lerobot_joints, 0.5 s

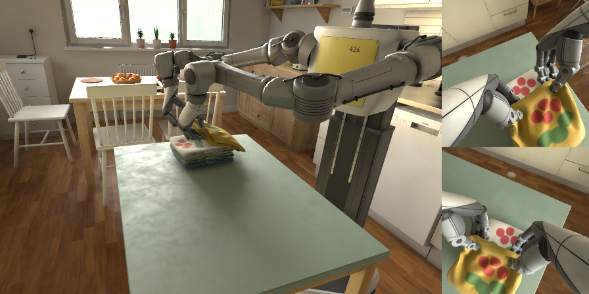R joints 35 66 -28 108 90 -91 60, 539 -340 128, -59 44 -68, 73 -7 -68, 5, tips 17 41 134, 24 62 135, 7 62 135, -11 58 132. L joints 78 4 -66 74 78 -82 75, 547 -241 120, -64 -12 -76, -76 23 60, 3, tips 17 -41 134, 26 -60 136, 6 -61 135, -12 -54 132. Torso joints 694. Camera 1066 560 489, -56 -72 -41, -80 59 5
{"right_j1.pos": 34.7, "right_j2.pos": 66.2, "right_j3.pos": -27.8, "right_j4.pos": 108.0, "right_j5.pos": 90.4, "right_j6.pos": -91.3, "right_j7.pos": 60.0, "right_grip.pos": 4, "right_thumb_x.pos": 17.0, "right_thumb_y.pos": 41.1, "right_thumb_z.pos": 133.6, "right_index_x.pos": 24.4, "right_index_y.pos": 61.5, "right_index_z.pos": 134.8, "right_middle_x.pos": 6.7, "right_middle_y.pos": 62.2, "right_middle_z.pos": 134.9, "right_ring_x.pos": -11.3, "right_ring_y.pos": 58.1, "right_ring_z.pos": 131.9, "left_j1.pos": 78.3, "left_j2.pos": 3.8, "left_j3.pos": -65.7, "left_j4.pos": 74.3, "left_j5.pos": 77.6, "left_j6.pos": -81.9, "left_j7.pos": 75.3, "left_grip.pos": 3, "left_thumb_x.pos": 17.0, "left_thumb_y.pos": -41.5, "left_thumb_z.pos": 134.3, "left_index_x.pos": 26.3, "left_index_y.pos": -59.6, "left_index_z.pos": 136.2, "left_middle_x.pos": 6.3, "left_middle_y.pos": -61.2, "left_middle_z.pos": 135.4, "left_ring_x.pos": -11.7, "left_ring_y.pos": -54.2, "left_ring_z.pos": 131.7, "t1.pos": 693.8}

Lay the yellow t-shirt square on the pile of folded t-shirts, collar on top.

{"right_j1.pos": 36.3, "right_j2.pos": 64.3, "right_j3.pos": -29.2, "right_j4.pos": 104.1, "right_j5.pos": 89.8, "right_j6.pos": -92.0, "right_j7.pos": 58.7, "right_grip.pos": 0, "right_thumb_x.pos": 18.1, "right_thumb_y.pos": 50.5, "right_thumb_z.pos": 130.4, "right_index_x.pos": 23.7, "right_index_y.pos": 56.7, "right_index_z.pos": 133.1, "right_middle_x.pos": 6.5, "right_middle_y.pos": 58.7, "right_middle_z.pos": 133.4, "right_ring_x.pos": -11.3, "right_ring_y.pos": 57.6, "right_ring_z.pos": 131.7, "left_j1.pos": 78.4, "left_j2.pos": 2.3, "left_j3.pos": -65.7, "left_j4.pos": 69.5, "left_j5.pos": 78.0, "left_j6.pos": -81.0, "left_j7.pos": 72.3, "left_grip.pos": 0, "left_thumb_x.pos": 20.2, "left_thumb_y.pos": -67.2, "left_thumb_z.pos": 123.0, "left_index_x.pos": 22.6, "left_index_y.pos": -44.0, "left_index_z.pos": 129.1, "left_middle_x.pos": 6.3, "left_middle_y.pos": -53.1, "left_middle_z.pos": 131.7, "left_ring_x.pos": -11.6, "left_ring_y.pos": -54.0, "left_ring_z.pos": 131.1, "t1.pos": 693.8}
